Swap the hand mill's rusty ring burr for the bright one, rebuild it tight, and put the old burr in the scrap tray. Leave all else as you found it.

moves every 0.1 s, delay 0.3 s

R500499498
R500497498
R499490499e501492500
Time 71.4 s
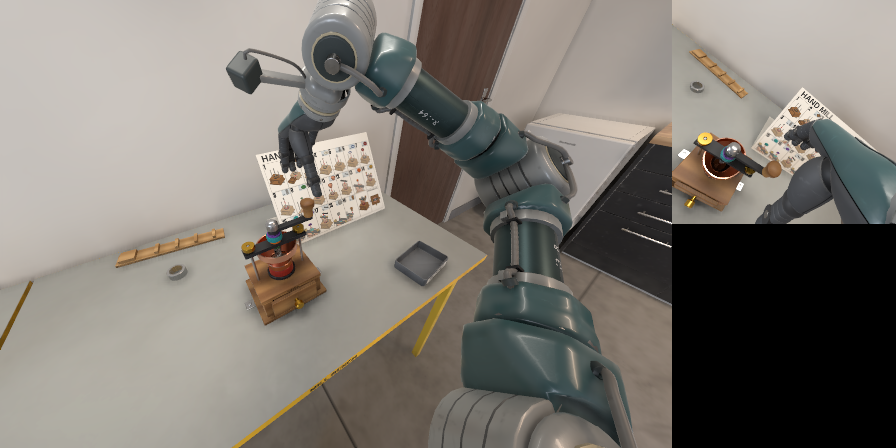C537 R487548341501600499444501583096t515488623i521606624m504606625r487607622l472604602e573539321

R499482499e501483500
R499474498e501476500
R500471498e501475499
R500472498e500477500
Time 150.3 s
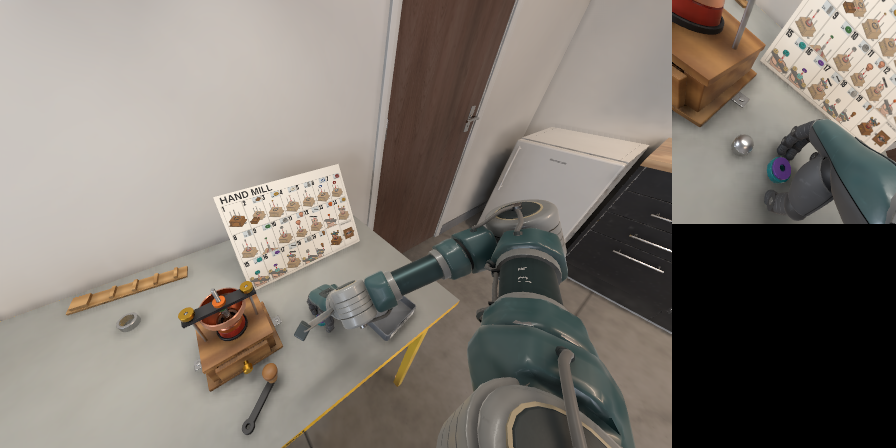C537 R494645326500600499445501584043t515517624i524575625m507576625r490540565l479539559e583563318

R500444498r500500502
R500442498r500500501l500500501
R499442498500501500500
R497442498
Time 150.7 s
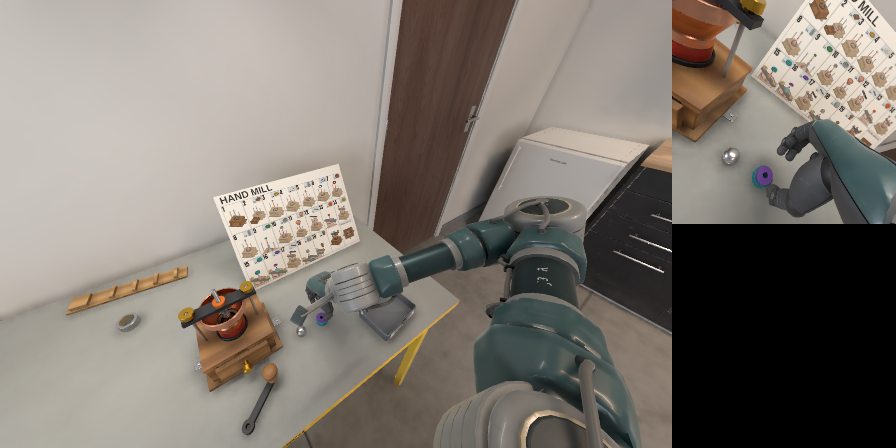C537 R494632326500600500445500584040t515521624i523575626m506576625r490540565l479539559e587560315

R492443496500503500500e493479503
R484445494500506500500e478472512
R474450490500511499500e462464521
R463460486500516500500e444460526
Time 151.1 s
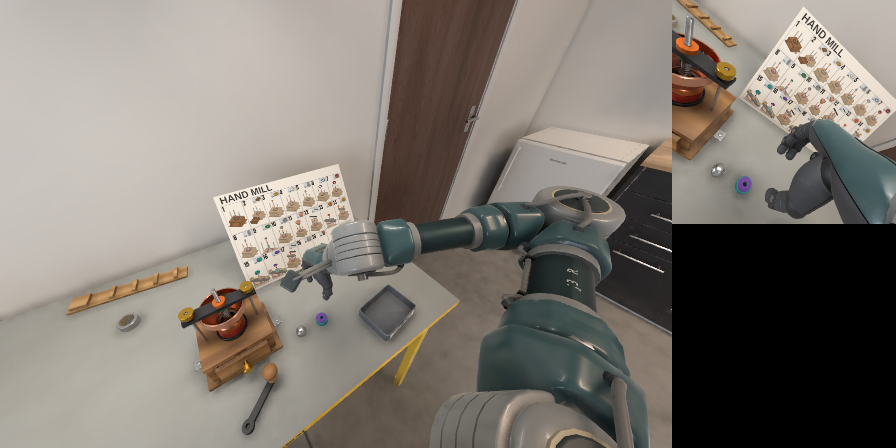C537 R494606325500600500446500584046t515516624i523577626m506577625r490540566l478539560e590554312

R454472483500520500500e428458525
R448483481500522500500e417461520
R446492480500523500500e412468512
R445497480500524500500e412475504
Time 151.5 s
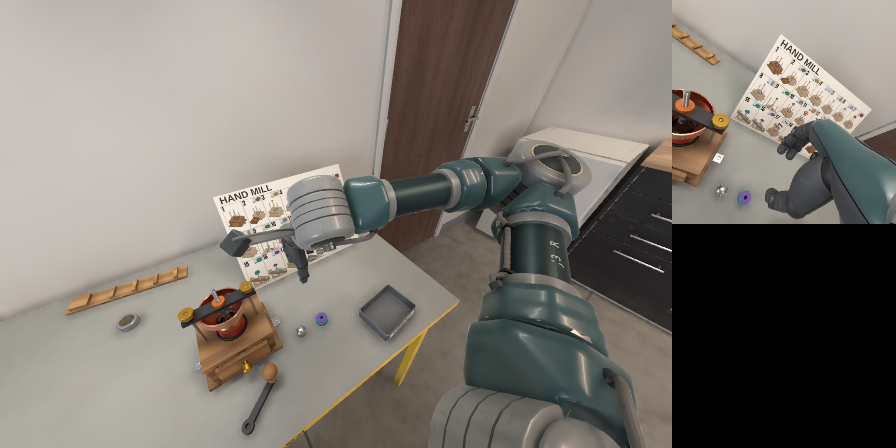C537 R482587322500600500462500592046t515516625i523577626m506578625r490540566l478539560e575540320

R445500479500524500500e414477493
R445500479500524500500e419470479
R446499479500523501500e425469469
R447499480500523501500e431472462
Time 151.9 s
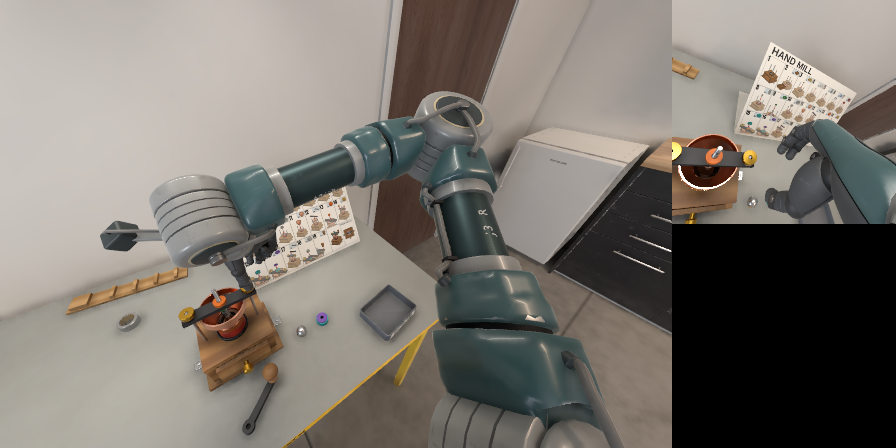C537 R461584315501600500494500600046t515516625i523577626m506578625r490540566l478539560e541526326

R453505483500520501500e440488467
R464515487501515501500
R479526492500510500500
R491533496
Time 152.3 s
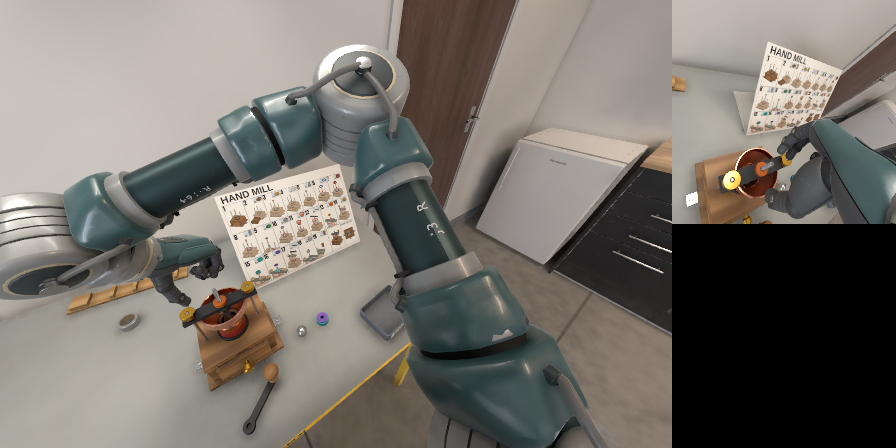C537 R440584307501600499526500596046t515516625i523577626m506578625r490540566l478539560e510514315

R498533499
R501529499
R501520499
hold
